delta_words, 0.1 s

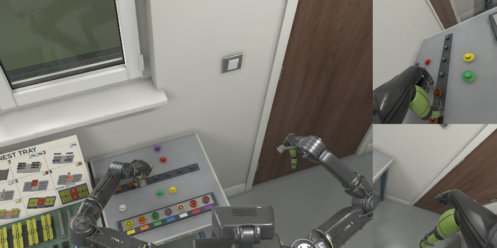R 414 1368 932, 0 100 0, -8 0 100, 96, tips 15 -12 123, 21 106 124, 4 106 125, -13 107 122, -28 104 102. L -181 1583 944, 1 100 -1, -59 0 -81, 19, tips 17 -23 107, 17 -71 108, 7 -43 74, -10 -40 66, -21 -39 59. Base. Camera 2406, 0 78 62, 100 0 0

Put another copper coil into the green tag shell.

R near 1 tipaway 0 L left 1 down 3 away 1 tipaway 0 close 1t500501500m500500500r500500500l501500499 B500500500
